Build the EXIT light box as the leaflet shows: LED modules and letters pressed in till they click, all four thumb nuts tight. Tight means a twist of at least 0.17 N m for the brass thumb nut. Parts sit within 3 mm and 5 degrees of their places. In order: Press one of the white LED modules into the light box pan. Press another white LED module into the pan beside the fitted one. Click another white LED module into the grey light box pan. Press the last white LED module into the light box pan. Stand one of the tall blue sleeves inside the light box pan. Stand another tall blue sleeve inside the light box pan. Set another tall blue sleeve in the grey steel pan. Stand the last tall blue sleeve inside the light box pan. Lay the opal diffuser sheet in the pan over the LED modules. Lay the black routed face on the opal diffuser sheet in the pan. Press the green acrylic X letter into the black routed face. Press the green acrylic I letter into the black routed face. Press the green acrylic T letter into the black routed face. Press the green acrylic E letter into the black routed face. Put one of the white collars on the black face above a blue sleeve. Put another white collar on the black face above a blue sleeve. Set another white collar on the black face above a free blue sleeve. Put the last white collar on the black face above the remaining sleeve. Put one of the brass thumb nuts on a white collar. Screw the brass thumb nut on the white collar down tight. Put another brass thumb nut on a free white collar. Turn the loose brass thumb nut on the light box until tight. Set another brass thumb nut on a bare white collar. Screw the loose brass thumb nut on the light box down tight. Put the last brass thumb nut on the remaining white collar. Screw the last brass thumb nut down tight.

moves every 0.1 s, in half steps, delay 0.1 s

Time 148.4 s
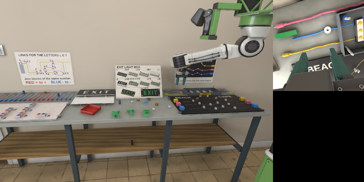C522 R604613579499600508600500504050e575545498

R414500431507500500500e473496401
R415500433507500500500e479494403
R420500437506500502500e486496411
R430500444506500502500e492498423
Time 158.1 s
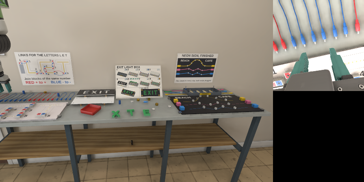C522 R250614518498598518600501504050e245545426

R500500524
R499500546
R497500565
R495502578
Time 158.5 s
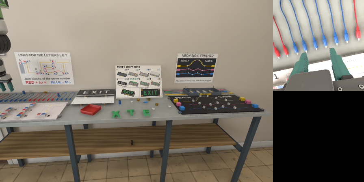C522 R249614523498598517600501504050e245545431

R495502585e511494587
R495502588e515492588
R494500590e521494587
R496500584e524496582
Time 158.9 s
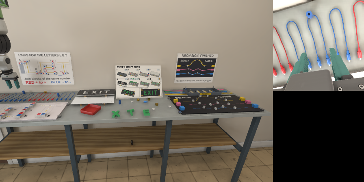C522 R248614543498599517600501504050e247544449

R496500574e526496573
R497500555e521494552
R498500533
R498498516
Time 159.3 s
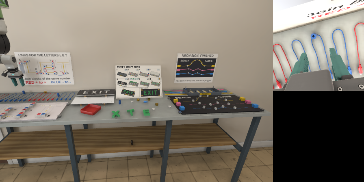C522 R247615557498599517600501504050e252543465

hold
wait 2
R500500500
R500502500500500500478
R498506503
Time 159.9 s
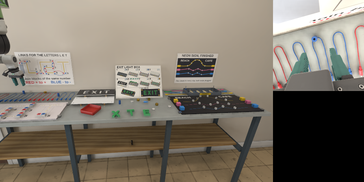C522 R247615559498598517600501504050e253543467

R496514509
R494528515503500500500
R491540519504500501500
R490546520504500501500
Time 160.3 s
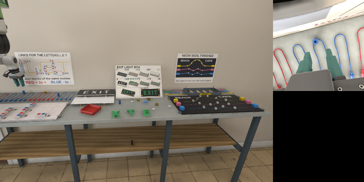C522 R246618561498598518600501505029e255545469

R493544517504500501500
R497540510
R496530505
R499522502
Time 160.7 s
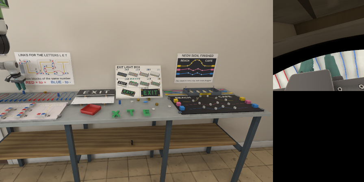C522 R245627564498598521600501504028e259550473

R500512500
R500506500
hold
hold
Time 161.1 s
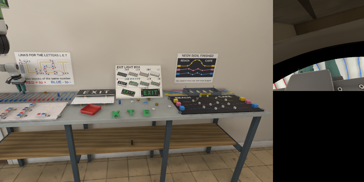C522 R244631564498598521600501504028e261552474

R501498498500500500472
hold
hold
hold
hold
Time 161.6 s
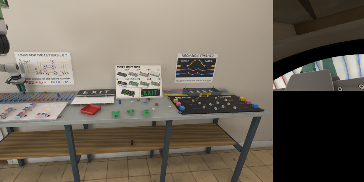C522 R244631564498598521600501504016e261552474

hold
hold
hold
R500488500
R500474500
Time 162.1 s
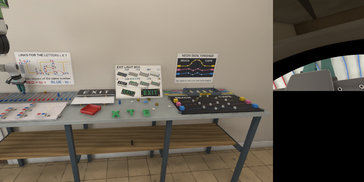C522 R245631564498598521600501504015e261552474

R500454500
R500438500e480466490
R503426500e477458491
R506424495
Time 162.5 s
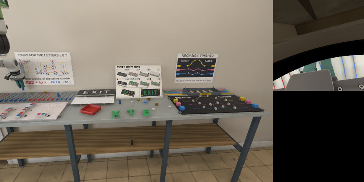C522 R244620564497598521600502504015e258547472

R524436488
R541452478
R563474467
R579490456e483498463
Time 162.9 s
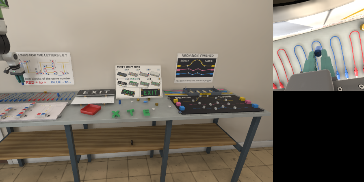C522 R251608561497598521600502505015e253541467

R590498451e486502465
R592498451e490504470
R592500451e494508478
R591500450e496508482
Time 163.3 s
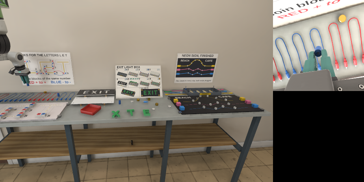C522 R270607551497598521600502504015e250541460

R592502451e498508489
R592502451
R592500451
R590500451
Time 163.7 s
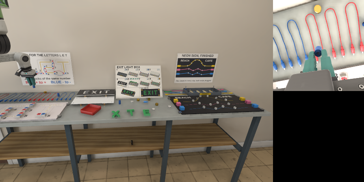C522 R289607540497598521600502505015e249543457

R585500455e508508513
R577500459
R557498470
R536498481
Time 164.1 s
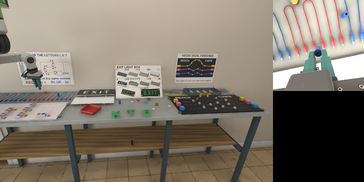C522 R307607531498598521600502504015e251545459

R516500492
R505500496
hold
hold
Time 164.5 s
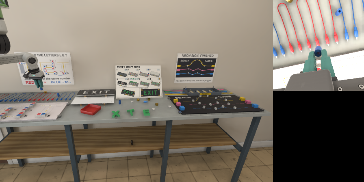C522 R310607529498598521600501504015e252547460

hold
hold
hold
R499500502
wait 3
B500499500
B500495500
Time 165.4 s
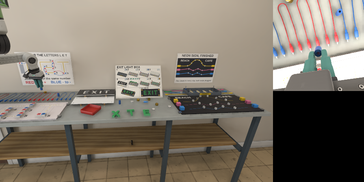C522 R310607530498598521600501504015e252547460

B500490500
B500485500
B500480500
B500475500
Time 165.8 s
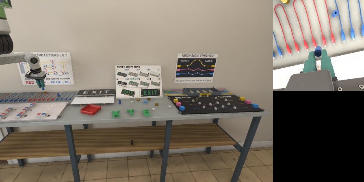C522 R314607530498598521600501504015e256547461

B500471500
B500466500
B500461500
B500456500
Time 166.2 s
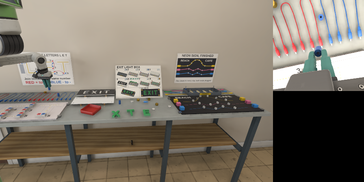C522 R327607532498598521600501504015e269547462

B500452500
B500449500
B500446499
B500443499
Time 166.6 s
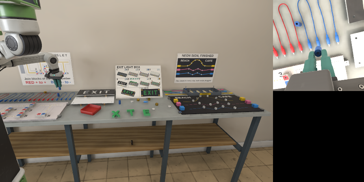C522 R348607534498598521600501504015e290547465

B500440500
B500438500
B500436500
B500434500
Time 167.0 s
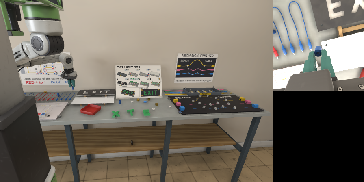C522 R371607537498598521600501504015e316547468

B499433500
B499433500
B500432500
B500432499
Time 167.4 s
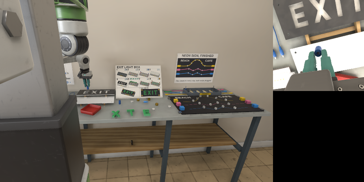C522 R404607540498598521600501504015e346547471

B500433499
R498498499 B500434500
B500435500
B500436500
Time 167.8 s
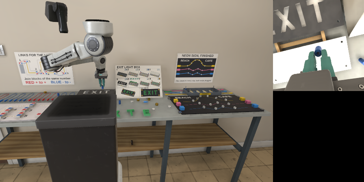C522 R431607543498598521600501504015e376547474

B500439500
B500441500
B500444500
B500447500
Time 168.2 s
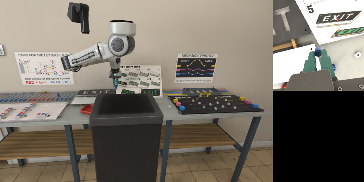C522 R462607547498598521600501504015e404547477

B500450499
B500455499
B500459500
B500463500
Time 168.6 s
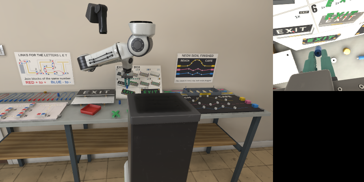C522 R485607549498598521600502504015e426547480

B500467500
B500471500
B500477500
B500482500
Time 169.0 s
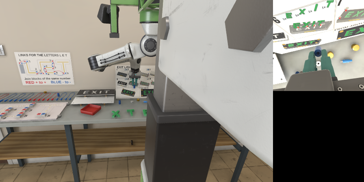C522 R500607551498598521600501504015e441547482

B500487500
B500492500
hold
B500497500
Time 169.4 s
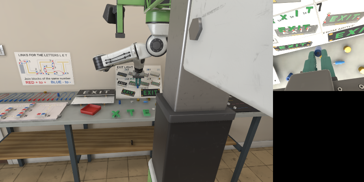C522 R506607552498598521600501504015e447547482

B500492500
B500487500
B500482500
B500478500
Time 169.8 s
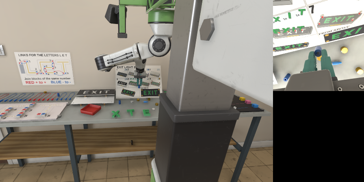C522 R509607552498598521600501504015e451547483

B500473500
B500467500
B500463500
B500458500
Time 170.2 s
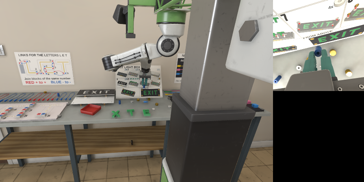C522 R521607553498598521600501504015e463547484

B500454500
B500451500
B500447500
B500444500
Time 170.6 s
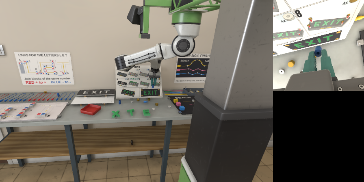C522 R542607556498598521600501504015e483547486

B500441500
B500438500
B500436500
B500435499
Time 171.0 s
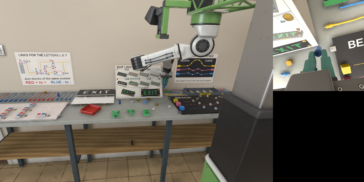C522 R568607558498598521600501504015e509547489

B500434499
B500433500
B500432500
B501432500
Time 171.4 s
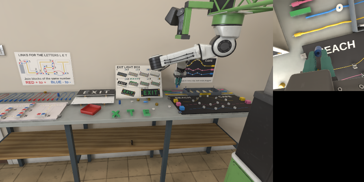C522 R598607562498598521600501504015e539547492

B501432500
B500433500
B500434500
B500436500
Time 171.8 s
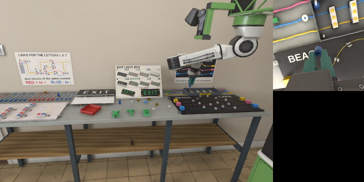C522 R628607565498598521600501504015e569547496

B500438500
B500440500
B500442500
B500445499
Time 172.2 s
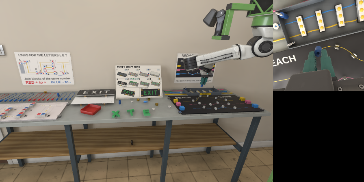C522 R656607568498598521600501504015e597547499

B500449500
B500453500
B500457500
B500461500
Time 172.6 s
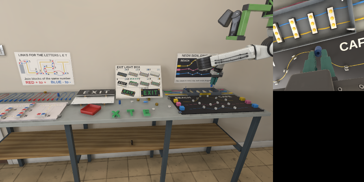C522 R676607570498598521600501504015e620547501

B500465500
B500470500
B500475500
B500480500
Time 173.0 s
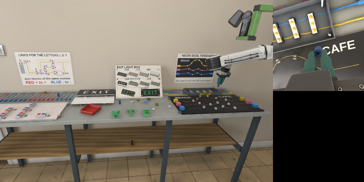C522 R695607572498598521600501504015e636547503

B500485500
B500490500
B500495500
hold
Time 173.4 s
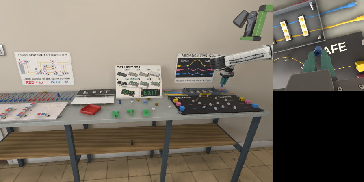C522 R702607573498598521600501504015e643547504

hold
hold
R500500510
R500500524
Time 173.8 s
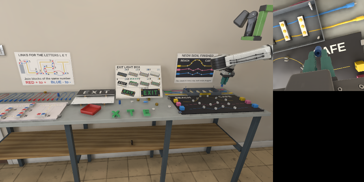C522 R702607573498598521600501504015e644547504

R497498545
R496498564
R496500576
R497500582e526488556
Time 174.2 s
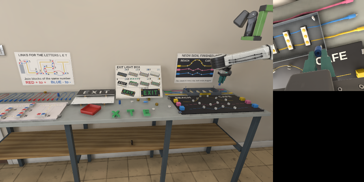C522 R701607584498598520600501504015e646546510

R496500581
R494498572
R497500552
R498498533
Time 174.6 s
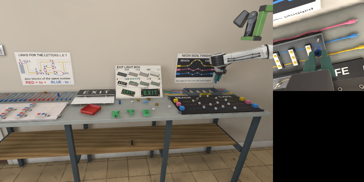C522 R700607600498598520600501504015e652545521

R499498514
hold
R500500500
hold
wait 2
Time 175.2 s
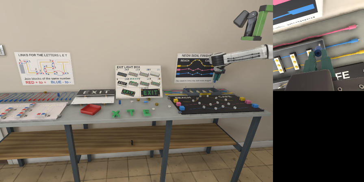C522 R700607603498598521600501504015e654545524

hold
R501500498
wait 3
R501504498
R501512498500498500500
R500520497
R500526497
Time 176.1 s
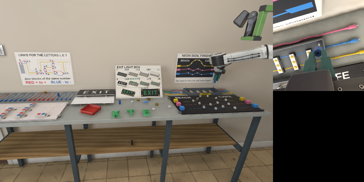C522 R700609603498598521600501504015e654545524

R500526497
R500522500
R500516500
R500512500
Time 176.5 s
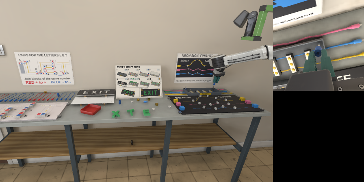C522 R700614603498598521600501505015e655548523

R500508500
hold
hold
hold
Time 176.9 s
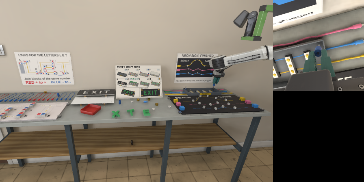C522 R700616603498598521600501505015e655550523

R501506498
R501514498e502500501
R500526500
R500532500
R500536500
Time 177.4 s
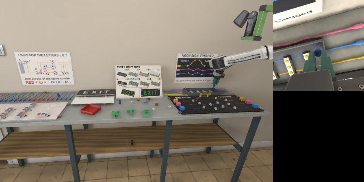C522 R700619603498598521600501505015e656550523

R500534500
R500528500
R501520498500500500512
hold
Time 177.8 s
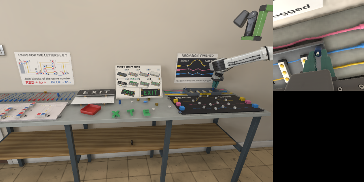C522 R700626603498598521600501505015e657554522

hold
R500500500
hold
hold
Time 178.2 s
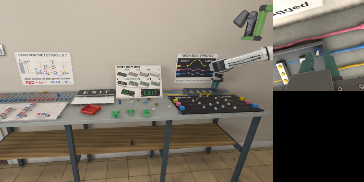C522 R700628603498598521600501505027e658555522

hold
hold
R500488500
R501474498
R498456496
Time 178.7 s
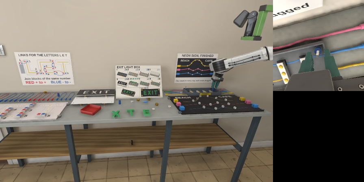C522 R700626603498598521600501505027e658555522

R494446491500500500523e483468500
R485448477496500499500
R476458458493500500500
R464474434488500499500
